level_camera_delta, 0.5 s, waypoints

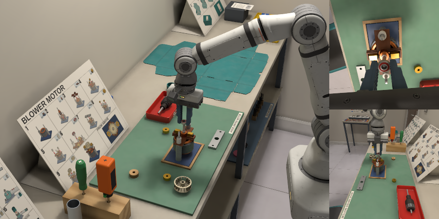R 64 913 1311, 0 100 0, -92 0 39, 20. Camera 1067, 0 55 83, 100 0 0

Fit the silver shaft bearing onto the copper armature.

R499514500500500500480
